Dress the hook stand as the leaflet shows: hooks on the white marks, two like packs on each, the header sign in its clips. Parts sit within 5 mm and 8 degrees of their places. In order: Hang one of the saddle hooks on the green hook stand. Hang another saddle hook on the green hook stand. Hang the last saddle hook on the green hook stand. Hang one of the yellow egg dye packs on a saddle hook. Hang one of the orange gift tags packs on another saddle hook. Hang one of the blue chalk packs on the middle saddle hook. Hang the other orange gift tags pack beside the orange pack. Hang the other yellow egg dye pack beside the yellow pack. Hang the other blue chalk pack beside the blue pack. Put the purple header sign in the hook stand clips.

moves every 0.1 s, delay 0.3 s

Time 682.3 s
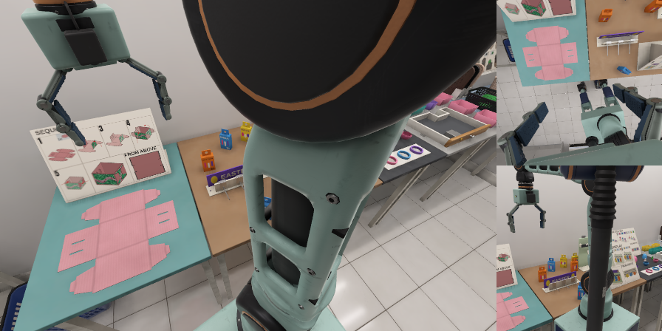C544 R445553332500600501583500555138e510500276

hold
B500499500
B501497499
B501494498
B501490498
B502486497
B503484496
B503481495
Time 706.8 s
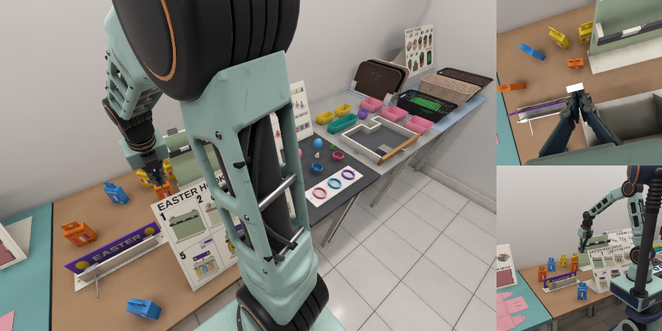C544 R433617360486597520582500557003e494504292

R530480537
R531482537
R531485537
R533489538
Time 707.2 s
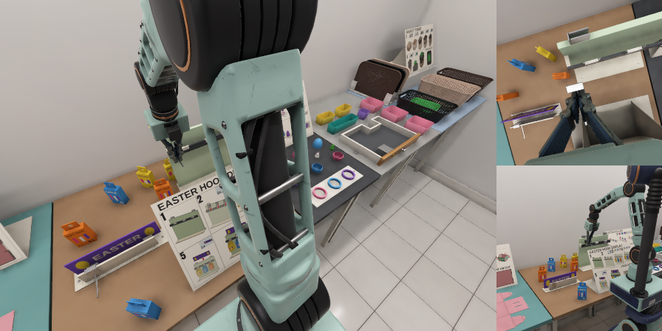C544 R445607377487597519583500556003e498505295

R534494537
R531507534
R525517528
R514519516
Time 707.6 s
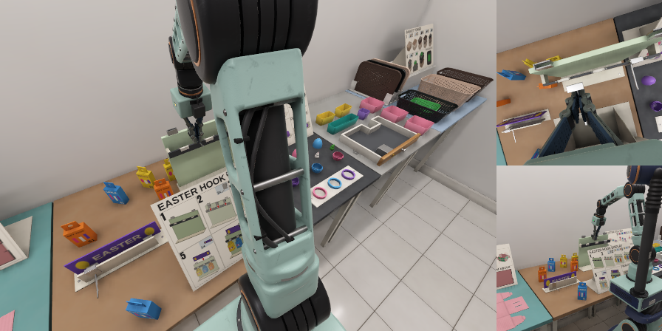C544 R459601393487597519583500556003e500506302

R505515504
R500509499
R499504499
R500502500
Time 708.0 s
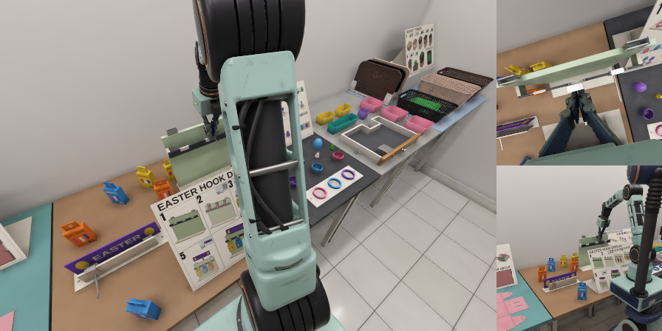C544 R468608403487597519583500556003e500510310

R500501500
hold
hold
R499506503
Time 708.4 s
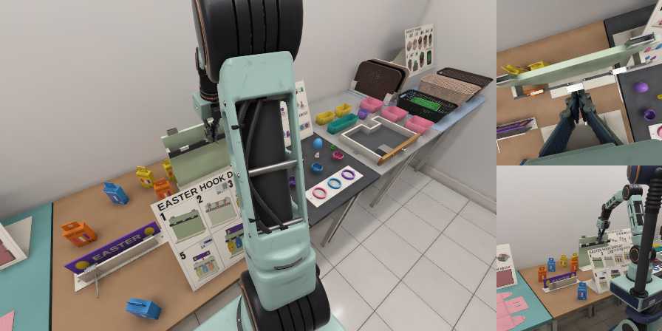C544 R468610403488597519583499556003e500510311

R498513505
R497516505
R498515503
R499514501
R500513500
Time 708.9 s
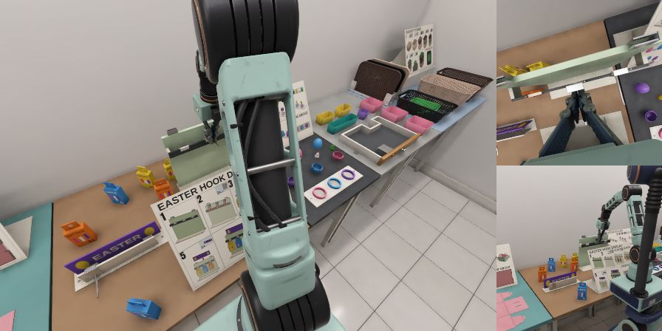C544 R468612404488597519583500556003e499511313

R501511499
R501508499
R501505499
hold
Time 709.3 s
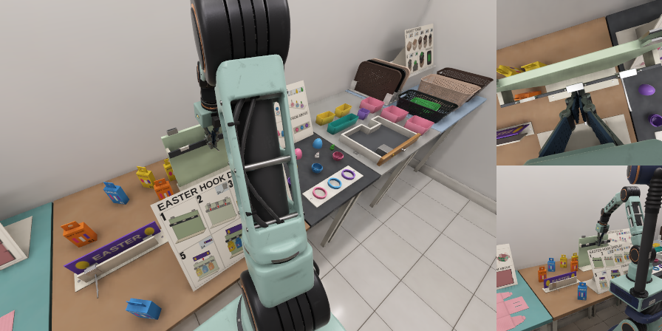C544 R467619405488597519583499556003e498513316

hold
hold
R500500499500500500516
hold
